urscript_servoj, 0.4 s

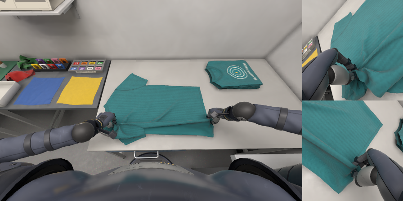R joints 81 82 -120 127 46 -49 56, 337 -335 876, -33 -3 -94, 94 8 -33, 0, tips 12 54 118, 23 55 125, 3 60 126, -12 51 122, -28 53 110. L joints 19 69 -69 138 4 -61 71, 335 212 871, 0 0 -100, -98 21 0, 0, tips 16 -41 125, 22 -53 126, 9 -53 126, -13 -47 122, -27 -49 109. Torso joints 776. Base. Head 0 58. Camera 118 0 1473, 53 0 -85, 0 -100 0
servoj([1.4150, 1.4396, -2.1029, 2.2096, 0.8087, -0.8573, 0.9848]) # right
rq_move(255) # right
set_thumb([0.012, 0.054, 0.118]) # right
set_index([0.023, 0.055, 0.125]) # right
set_middle([0.003, 0.060, 0.126]) # right
set_ring([-0.012, 0.051, 0.122]) # right
set_little([-0.028, 0.053, 0.110]) # right
servoj([0.3367, 1.1977, -1.2029, 2.4016, 0.0722, -1.0629, 1.2373]) # left
rq_move(255) # left
set_thumb([0.016, -0.041, 0.125]) # left
set_index([0.022, -0.053, 0.126]) # left
set_middle([0.009, -0.053, 0.126]) # left
set_ring([-0.013, -0.047, 0.122]) # left
set_little([-0.027, -0.049, 0.109]) # left
set_torso([0.776])
set_base([0.000, 0.000, 0.0000])
set_head([-0.0014, 1.0127])

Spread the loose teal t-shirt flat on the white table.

servoj([1.3955, 1.5678, -2.1026, 2.3257, 0.6628, -0.8287, 1.0121]) # right
set_thumb([0.020, 0.078, 0.102]) # right
set_index([0.019, 0.033, 0.114]) # right
set_middle([0.005, 0.045, 0.119]) # right
set_ring([-0.012, 0.052, 0.122]) # right
set_little([-0.028, 0.054, 0.110]) # right
servoj([0.2722, 1.1065, -1.1614, 2.4582, -0.0082, -1.3509, 1.4391]) # left
set_thumb([0.022, -0.086, 0.098]) # left
set_index([0.018, -0.026, 0.113]) # left
set_middle([0.005, -0.038, 0.118]) # left
set_little([-0.027, -0.050, 0.109]) # left
set_base([0.000, 0.000, 0.0003])
set_head([-0.0014, 1.0110])
